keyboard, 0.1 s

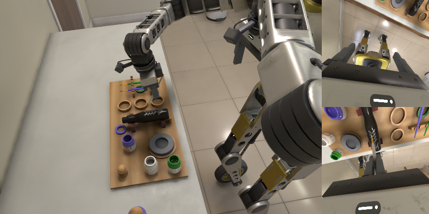R -49 589 604, 19 98 2, -14 0 99, 7. L 198 392 460, 0 100 0, -29 0 96, 110. Base. Camera 763, -4 74 67, 100 5 0

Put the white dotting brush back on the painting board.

R> a6 f6 w15 k1 j4 x7
